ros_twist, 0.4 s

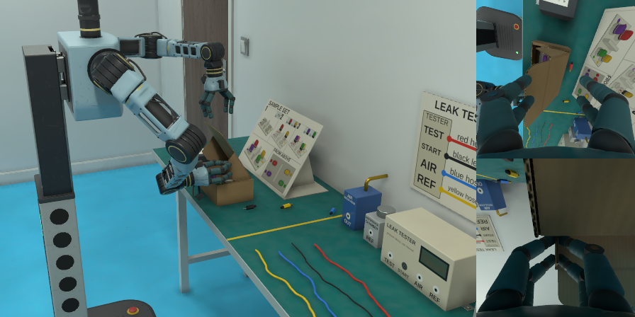R 464 -109 133, 100 1 7, -1 100 0, 0, tips 19 -4 131, 19 8 131, -19 7 130, -19 -5 130. L 497 65 291, 6 -8 -99, 98 20 4, 70, tips 18 43 131, 19 -43 131, -19 -43 131, -19 43 131. Base. Camera -181 -1689 831, 37 86 -36, 92 -40 1

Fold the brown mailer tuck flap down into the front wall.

right_twist: {linear: {x: 0.000, y: -0.001, z: 0.000}, angular: {x: 0.00, y: 0.00, z: 0.00}}
right_gripper: {position: 0.000}
right_thumb: {thumb_x: 0.000, thumb_y: 0.000, thumb_z: 0.000}
right_index: {index_x: 0.000, index_y: 0.000, index_z: 0.000}
right_middle: {middle_x: 0.000, middle_y: 0.000, middle_z: 0.000}
right_ring: {ring_x: 0.000, ring_y: 0.000, ring_z: 0.000}
left_twist: {linear: {x: 0.026, y: -0.137, z: -0.054}, angular: {x: 0.15, y: 0.18, z: -0.34}}
left_gripper: {position: 0.070}
left_thumb: {thumb_x: 0.000, thumb_y: 0.000, thumb_z: 0.000}
left_index: {index_x: 0.000, index_y: 0.000, index_z: 0.000}
left_middle: {middle_x: 0.000, middle_y: 0.000, middle_z: 0.000}
left_ring: {ring_x: 0.000, ring_y: 0.000, ring_z: 0.000}
cmd_vel: {linear: {x: 0.000, y: 0.000}, angular: {z: 0.000}}
